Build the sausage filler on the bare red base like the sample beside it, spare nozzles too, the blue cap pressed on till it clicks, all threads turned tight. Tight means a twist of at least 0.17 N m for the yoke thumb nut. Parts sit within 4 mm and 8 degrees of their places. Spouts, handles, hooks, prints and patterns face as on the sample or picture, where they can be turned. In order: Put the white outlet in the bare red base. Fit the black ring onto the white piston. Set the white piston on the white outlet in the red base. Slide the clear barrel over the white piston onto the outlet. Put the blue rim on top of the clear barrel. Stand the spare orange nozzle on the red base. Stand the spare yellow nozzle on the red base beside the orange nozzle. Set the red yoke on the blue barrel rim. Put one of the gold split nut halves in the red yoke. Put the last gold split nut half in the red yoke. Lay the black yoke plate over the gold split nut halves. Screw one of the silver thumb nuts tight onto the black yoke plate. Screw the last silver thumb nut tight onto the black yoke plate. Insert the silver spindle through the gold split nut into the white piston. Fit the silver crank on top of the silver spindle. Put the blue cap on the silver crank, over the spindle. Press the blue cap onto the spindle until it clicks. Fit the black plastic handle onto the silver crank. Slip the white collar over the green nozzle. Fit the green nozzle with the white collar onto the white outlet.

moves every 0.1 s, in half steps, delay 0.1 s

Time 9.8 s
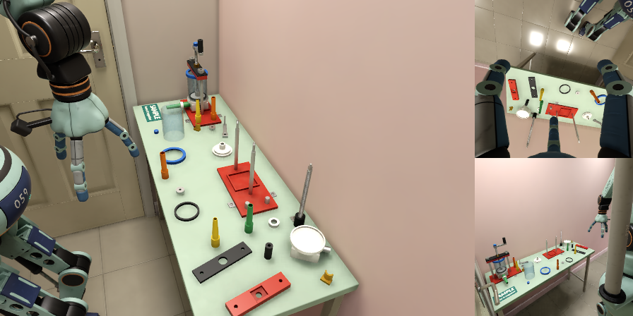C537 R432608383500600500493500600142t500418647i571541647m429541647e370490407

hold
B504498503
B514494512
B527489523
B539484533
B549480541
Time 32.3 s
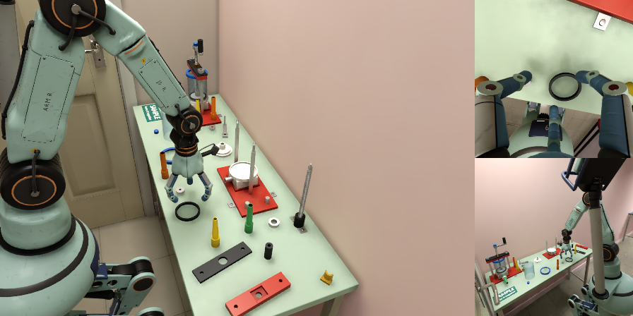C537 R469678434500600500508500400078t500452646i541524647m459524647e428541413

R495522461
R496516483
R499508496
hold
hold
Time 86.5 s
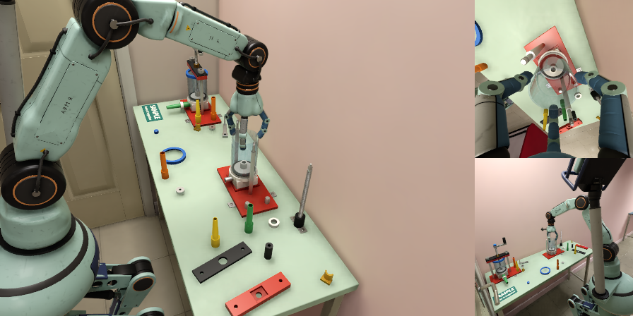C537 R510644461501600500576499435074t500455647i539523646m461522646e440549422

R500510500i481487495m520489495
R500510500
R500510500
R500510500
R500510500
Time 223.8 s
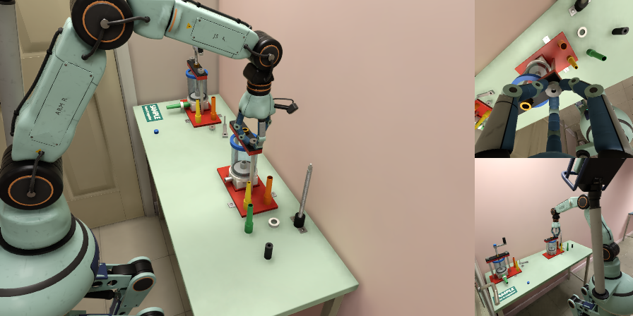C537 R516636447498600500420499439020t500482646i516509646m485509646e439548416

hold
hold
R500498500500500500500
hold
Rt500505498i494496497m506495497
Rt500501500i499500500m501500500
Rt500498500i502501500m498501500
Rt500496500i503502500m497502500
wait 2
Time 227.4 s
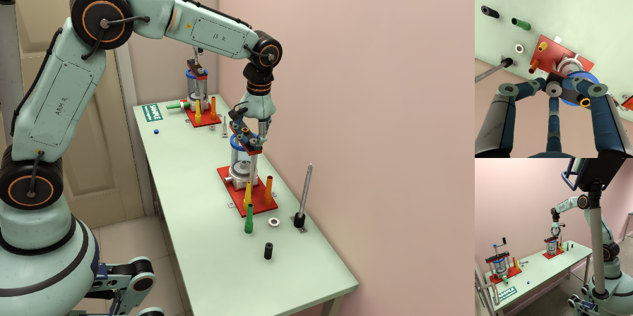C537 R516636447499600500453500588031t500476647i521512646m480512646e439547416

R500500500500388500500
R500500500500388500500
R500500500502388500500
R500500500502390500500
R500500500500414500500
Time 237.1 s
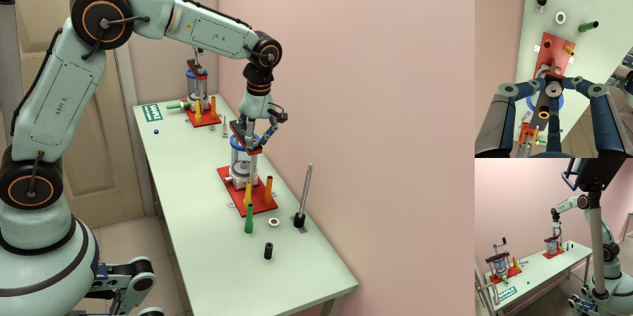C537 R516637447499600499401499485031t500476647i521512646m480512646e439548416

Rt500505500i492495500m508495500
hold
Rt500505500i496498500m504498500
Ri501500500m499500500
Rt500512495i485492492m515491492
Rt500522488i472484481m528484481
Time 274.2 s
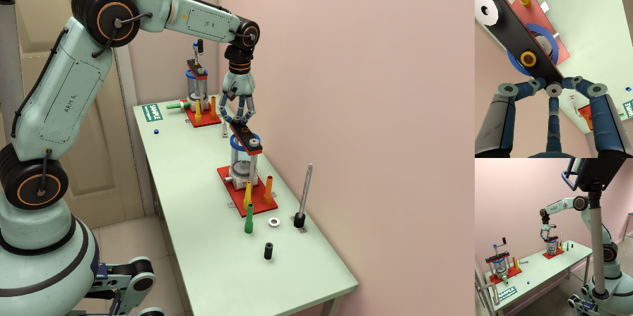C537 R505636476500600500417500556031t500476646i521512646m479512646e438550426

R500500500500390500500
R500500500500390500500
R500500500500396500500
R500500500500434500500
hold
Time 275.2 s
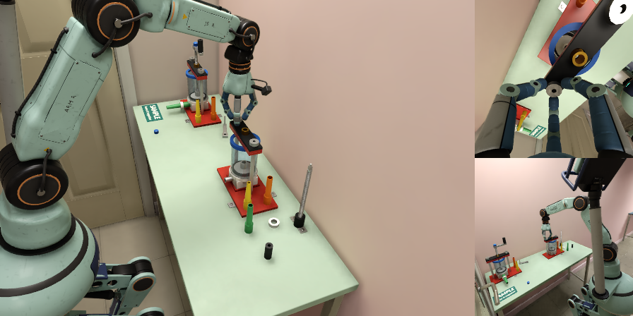C537 R505636476500600500409500459024t500480647i518510647m483509647e438550426

Rt500502499i496498498m503498498
Rt500506497i492495496m508495496
R500500500500506500500t500507496i490494494m511494494
R500500500500546500500i491495495m510495495
R500500500500588500500
R500498500500606500500t500507497i490496496m510494495
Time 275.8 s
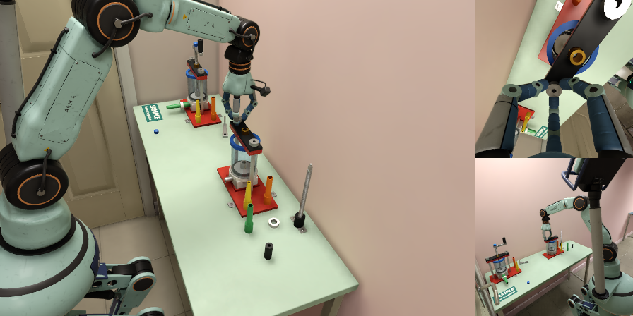C537 R505636476500600500402500481021t500482646i517509646m484509646e438550426

R500498500500610500500t500508497i488495495m511493495
R500498500500612500500t500509496i487494494m512492493
R500498500500612500500i486494493m513492493
R500500500500614500500
R500500500500614500500
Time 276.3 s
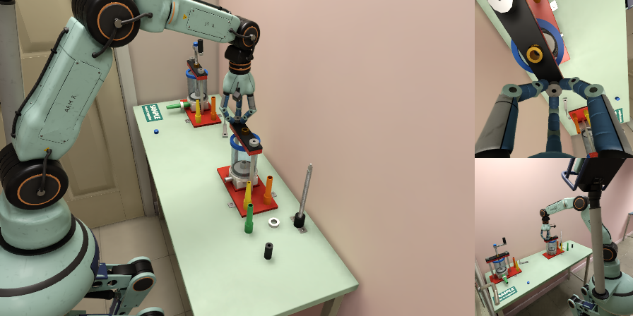C537 R505636476499600500433500574021t500482646i517509646m484509646e438550426

R500498500500612500500
R500498500500610500500
R500498500500610500500
R500498500500610500500
R502500500500612500500
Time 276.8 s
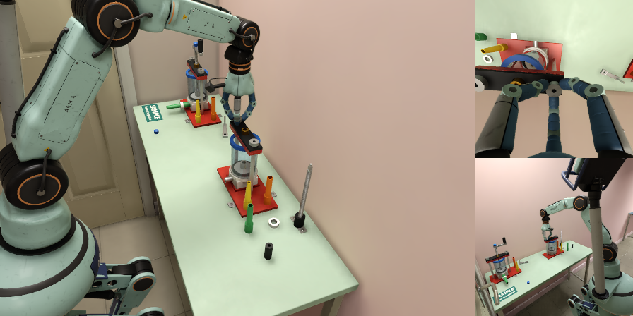C537 R505636476500600500531500595020t500482646i517509646m484509646e438550426

R502500500500610500500
R500498500500612500500
R500498500500612500500
R500500500500612500500
R500500500500610500500
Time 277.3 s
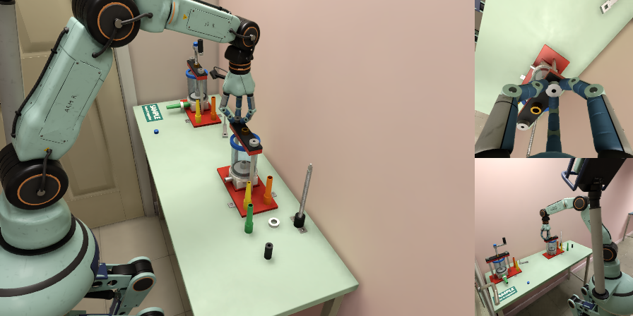C537 R505636476499600500598501521020t500482646i517509646m484509646e438550426

R500498500500612500500
R500498500500610500500t500510496i487495494m512491493
R500498500500612500500
R500498500500614500500
R500500500500614500500
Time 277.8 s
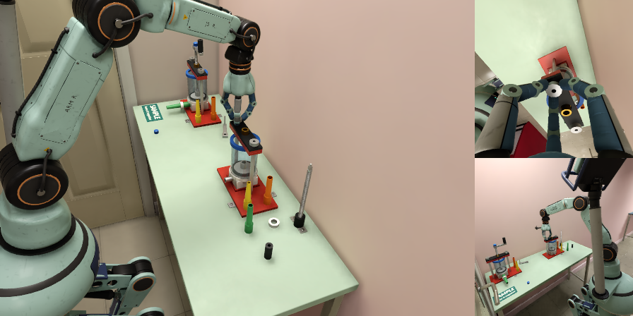C537 R505636476499600500568501427020t500482646i516509646m484508646e438550426

R500500500498612500500
R500498500498610500500
R500498500500612498500
R500498500500612498500
R500498500500606500500
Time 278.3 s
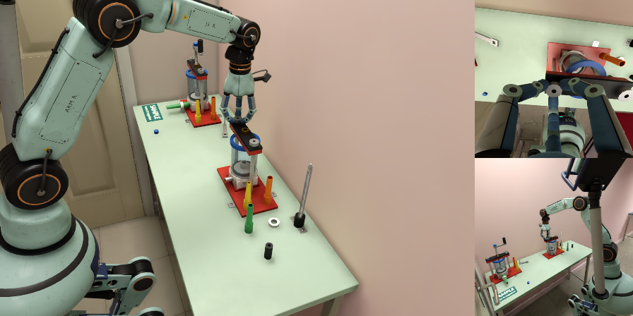C537 R505636476500600500471500404020t500482646i516509646m484508646e438550426

R500500500500564500500
R500498500500524500500
Rt500508496i490496495m512494494
Rt500506497i492497496m510495495
hold
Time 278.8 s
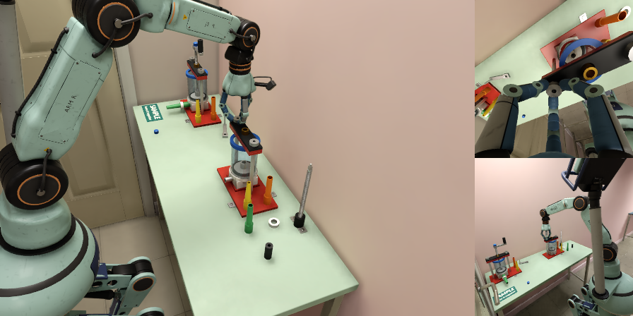C537 R505636476499600500436500423022t500481646i517510646m483509647e438550426

Rm510494495
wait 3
Rt500503499i496498499m505497498
Rt500501500i499500500m501500500
Rt500498500i502501500m498501500
Rt500496500i503502500m497502500
hold
Rt500498500
Rt500499500i501500500m499501500
Rt500499500
R500500500500476500500
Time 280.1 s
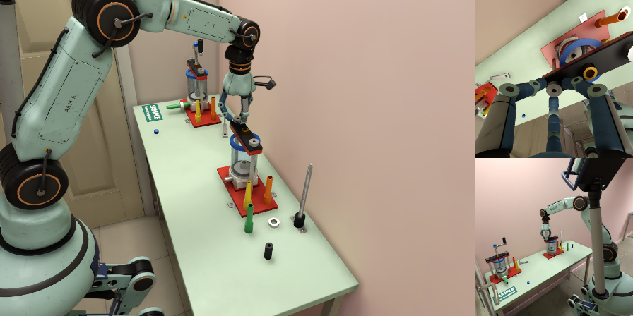C537 R505636476499600500436500423029t500478646i520512646m480511647e438550426

R500500500500432500500t500499500
R500500500500398500500i501500500
R500500500500390500500
R500500500500388500500
R500500500500390500500
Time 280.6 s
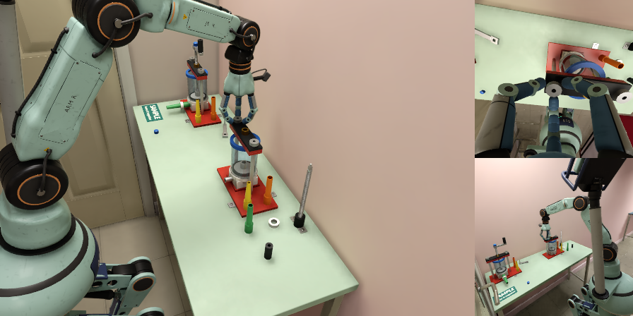C537 R505636476499600500516500401031t500477646i521512646m480511647e438550426

R500500500500388500500
R500500500500388500500
R500500500500390500500
R500500500500388500500
R500500500500390500500
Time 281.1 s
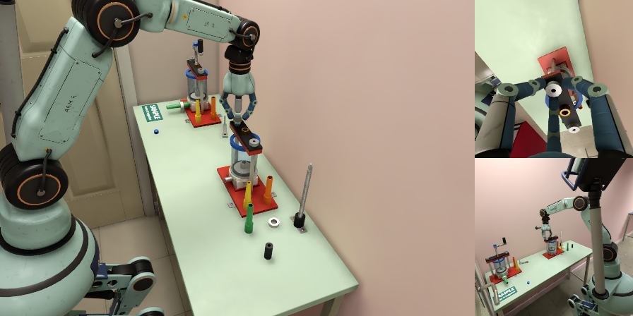C537 R505636476500600500594500465031t500477646i521512646m480511647e438550426

R500500500500390502500
R500500500500388502500
R500500500500388500500
R500500498500388500500
R500500500500388500500
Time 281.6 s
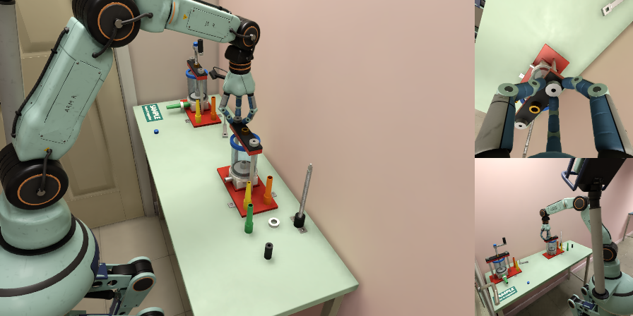C537 R505636476499600500578501562031t500477646i521512646m480511647e438550426

R500500500500388500500
R500500500500388500500
R500500500500388500500
R500500500500388500500
R500500500500388500500
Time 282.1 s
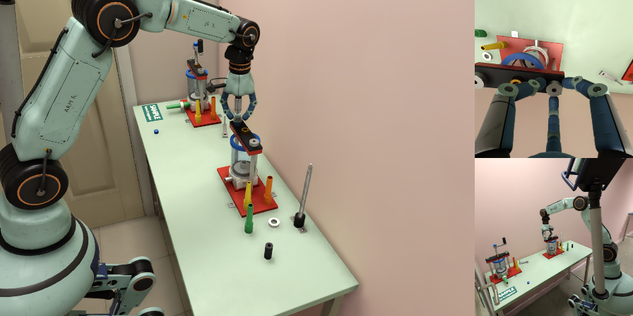C537 R505636476500600500486500599031t500477646i521512646m480511647e438550426

R500500500500388500500
R500500500500388500500
R500500500500390500500
R500500500500388500500
R500500500500388500500
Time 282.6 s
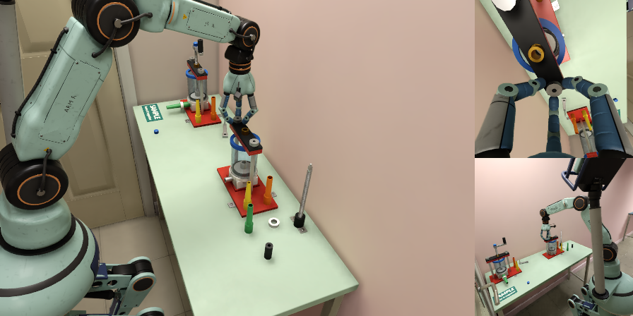C537 R505636476500600500407500537031t500477646i521512646m480511647e438550426

R500500500500390500500
R500500500500388500500
R500500500500414500500
R500500500500456500500
hold
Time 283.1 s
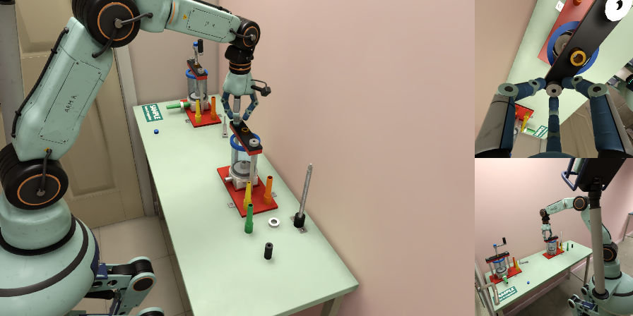C537 R505636476499600500409499459031t500477646i521512646m480511647e438550426

hold
Rt500504500i496498500m504498500
hold
Rt500504500i496498500m504498500
Rt500504500i496498500m501500500
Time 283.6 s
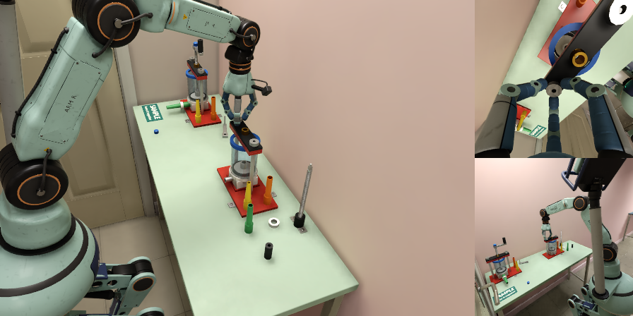C537 R505636476499600500409499459024t500480646i518510647m482510647e438550426

Rt500499500i496498500
Rt500501500i499499500m503499499
Rt500505498i494497497m508495496
Rt500509496i490494494m512493494
R500500500500524500500t500507497i492495495m510494495
R500498500500568500500t500507497i491495495m511495495
R500498500500600500500
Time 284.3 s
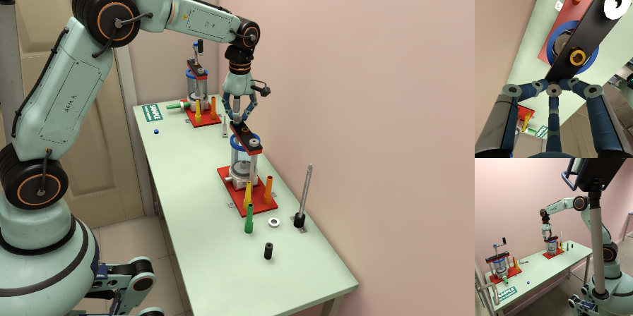C537 R505636476499600500402499480021t500482646i516509646m483510646e438550426

R500498500500612500500i490495495m511494495
R500498500500610500500t500508496i488494494m511493494
R500498500500610500500t500509496i487493494m513492494
R500498500500610500500t500510496i486493493
R500498500500614500500
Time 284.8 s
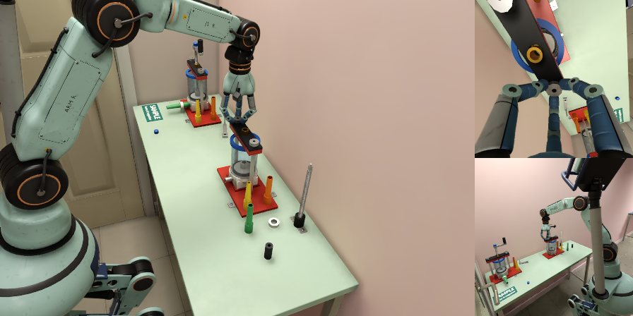C537 R505636476500600500434500575020t500482646i516509646m484509646e438550426

R500500500500612500500
R500500500500612500500
R500498500500612500500
R500498500500612502500
R500500500500612502500
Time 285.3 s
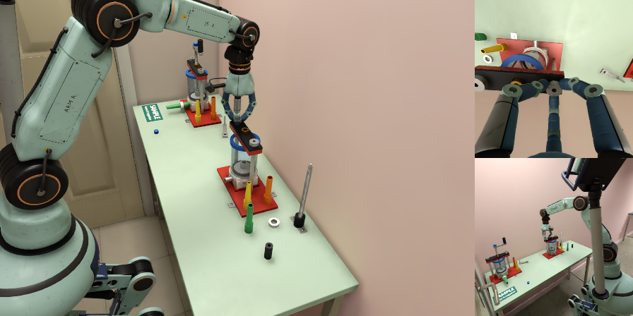C537 R505636476499600500531500595020t500482646i516509646m484509647e438550426

R500500500500612500500
R500498500500612500500
R500498500500612500500
R500500500500612500500
R500500500500612500500
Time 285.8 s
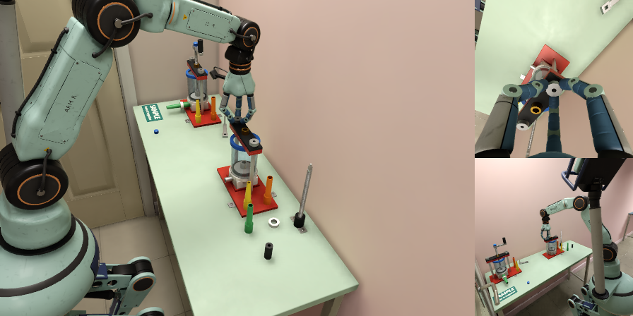C537 R505636476499600500598501522020t500482646i516508646m484509647e438550426

R500498500500614500500
R502498500498614500500
R502500500498610500500
R500500500500610500500
R500498500500612498500
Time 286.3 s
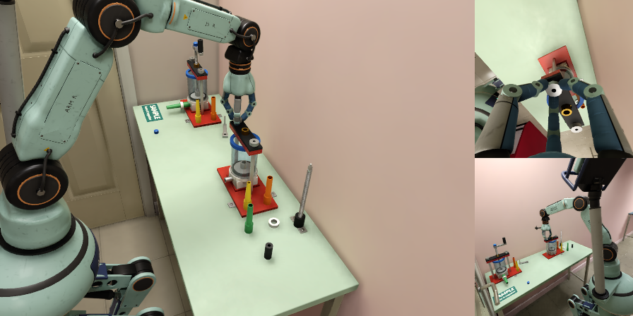C537 R505636476499600499568500426020t500482646i516508646m484509647e438550426

R500500500500610498500
R500500500500610500500t501511495i486495493m514494493
R502498500500612500500
R502500500500610500500
R500500498500610500500
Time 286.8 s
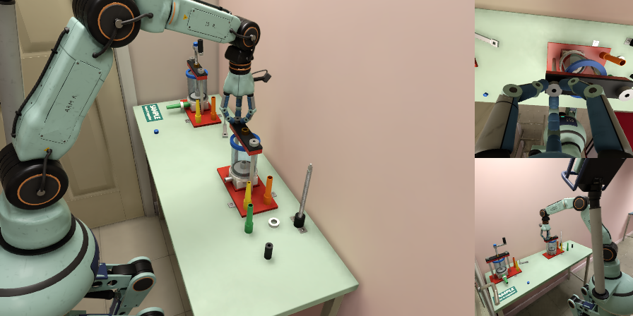C537 R505636476499600500471500404020t500482646i516509646m484510647e438550426

R500498498500586500500
R500498500498542500500
hold
Rt501508496i489494495m512494494
Rt501506497i490495496m510495495
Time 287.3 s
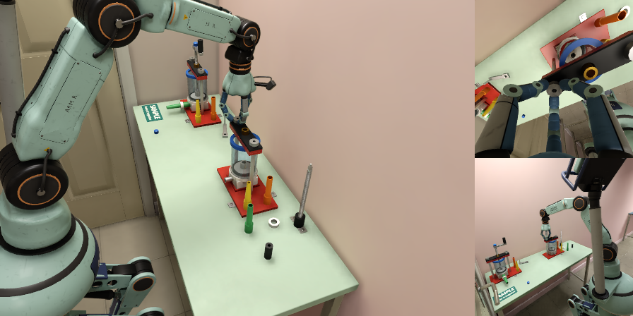C537 R505636476499600499436499423022t500481647i516510647m483510647e438550426

Rt500503499i495498498m505498498
Rt500501500i499500500m501500500
R500500498t500498500i502501500m498501500
Rt500496500i503502500m497502500
Ri503502499
R500500500
Rm498501500
Rt500499500
R500500500500476500500
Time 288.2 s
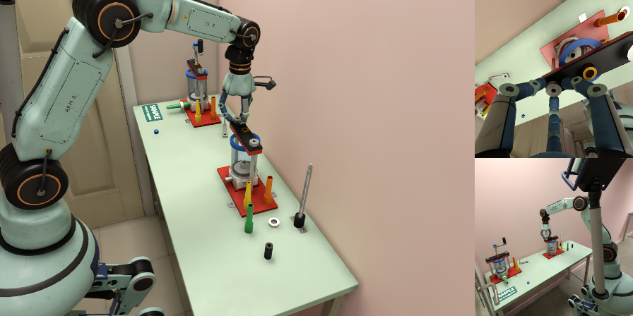C537 R505636476499600499436499423030t500477647i520512646m480512647e438550426

R500500500500432500500i501500501
R500500500502400500500
R500500500502388500500
R500500500500388500500
R500500500500388500500
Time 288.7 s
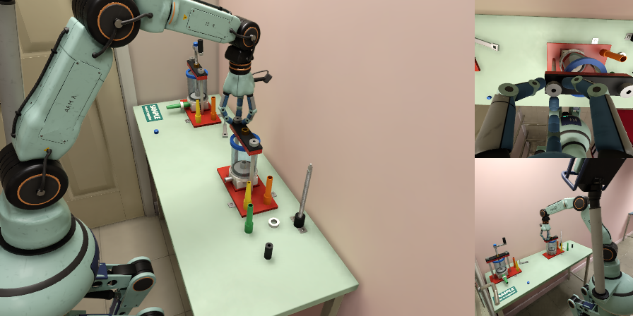C537 R505636476499600500506500400032t500477647i521512647m479512647e438550426

R500500500500390500500
R500500500500388500500
R500500500500390500500
R500500500500388500500
R500500500500388500500
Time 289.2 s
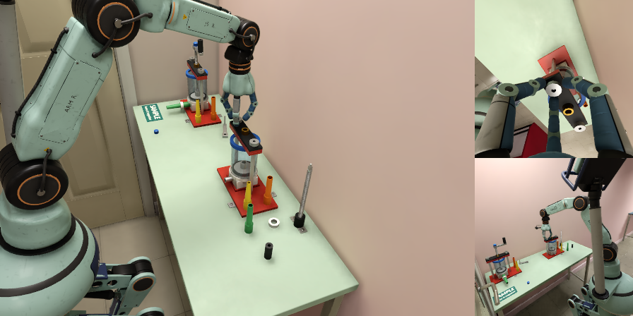C537 R505636476500600500589500454032t500477647i521512647m479512647e438550426

R500500500500388502500
R500500500500388502500
R500500500500390500500
R500500500500390500500
R500500500500388500500
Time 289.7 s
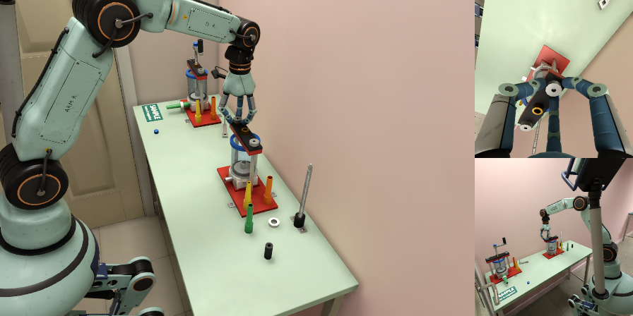C537 R505636476500600500584501554032t500477647i521512647m479512647e438550426

R500500500500390500500
R500500500500390500500
R500500500500388500500
R500500500500388502500
R500500500500390502500
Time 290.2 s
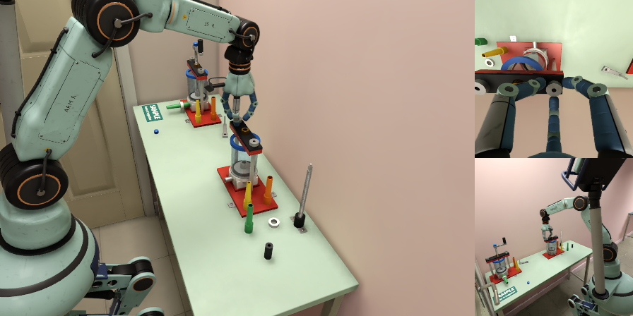C537 R505636476500600500495500600032t500477647i521512647m479512647e438550426

R500500500500390500500
R500500500500390500500
R500500500500390500500
R500500500500390500500
R500500500502390500500
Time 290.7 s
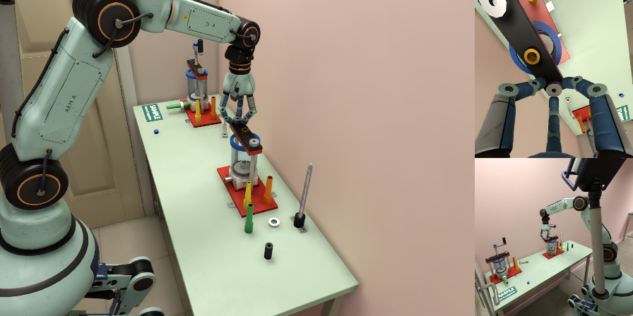C537 R505636476499600499412500547032t500477647i521512647m479512647e438550426

R500500500502388500500
R500500500500390500500
R500500500500414500500
R500500500500458500500
hold
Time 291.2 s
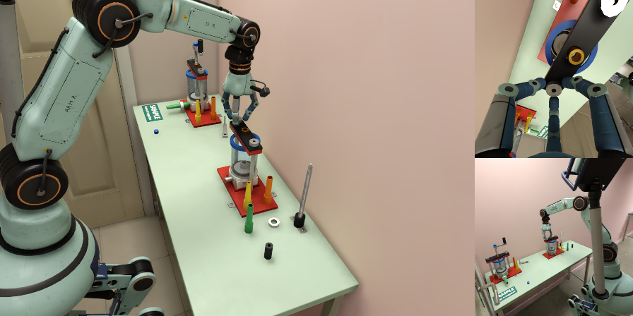C537 R505636476499600500408499460032t500477647i521512647m479512647e438550426

hold
Rt500505500i495497500m505497500
hold
Rt500505500i495497500m505497500
Rt500505500i494497499m505497499
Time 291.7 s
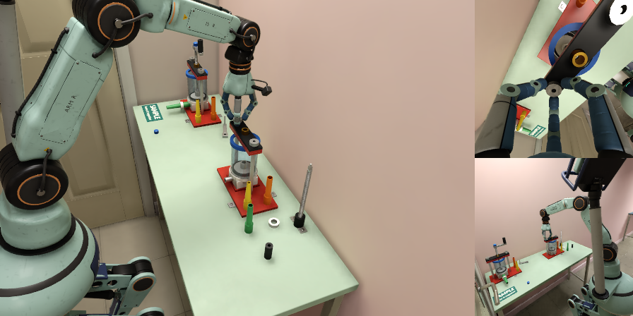C537 R505636476499600500409499459024t500480647i518510647m482510647e438550426

Rt500504498i493496497m507496497
Rt500512494i483491491m517490491
Rt500519489i475486483m525485483
Rt500521488i473485481m527484481
R500498500500524500500t500520489i474485482
R500498500500570500500m525484482
R500498500500602500500
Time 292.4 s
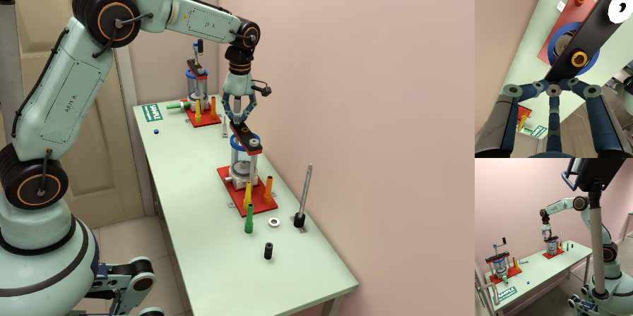C537 R505636476499600500404499471019t500483646i515509646m485510646e438550426

R500498500500612500500
R500498500500610500500
R500498500498610500500
R502498500498612500500
R502498500500610500500
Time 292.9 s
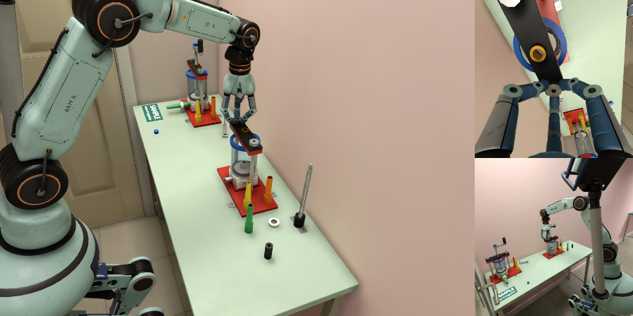C537 R505636476499600499426500567019t500483646i516509646m485510646e438550426

R500498500500612498500
R500498500500612498500
R500498500500610500500
R502498500500612500500m523483483
R502498500500612500500
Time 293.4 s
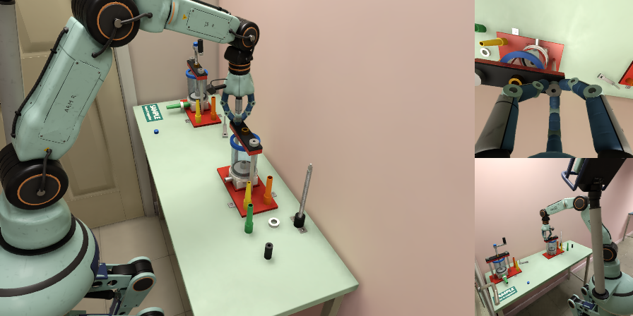C537 R505636476499600500520500598019t500483646i515509646m486510646e438550426

R500498500500612500500
R500498498500610500500
R500498498500610500500
R500498500500612500500
R500498500500614500500
